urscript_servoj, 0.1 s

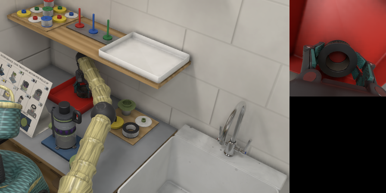R joints 100 -5 81 39 -76 -92 -132, 949 163 21, 0 -1 -100, 8 100 -1, 84. Torso joints 399. Base. Camera -576 -673 1261, 78 23 -58, 35 -93 10
servoj([1.7471, -0.0892, 1.4113, 0.6825, -1.3326, -1.6068, -2.2986])
rq_move(63)
set_torso([0.399])
set_base([0.000, 0.000, 0.0000])

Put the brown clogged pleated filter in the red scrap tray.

servoj([1.7475, -0.0886, 1.4114, 0.6835, -1.3322, -1.6070, -2.2981])
rq_move(18)
set_base([0.000, 0.000, -0.0002])
